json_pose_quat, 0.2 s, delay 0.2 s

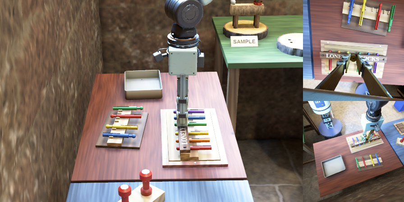R 875 340 76, 0 0 -100, -7 -100 0, 26. Camera 957 1703 837, 1 -89 -46, -100 0 -2
{"arm": {"position": [0.875, 0.340, 0.076], "rotation": [0.000, 0.999, -0.033, 0.000], "gripper": 0.026}}

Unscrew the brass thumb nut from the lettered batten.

{"arm": {"position": [0.875, 0.340, 0.077], "rotation": [0.000, 0.994, 0.106, 0.000], "gripper": 0.021}}
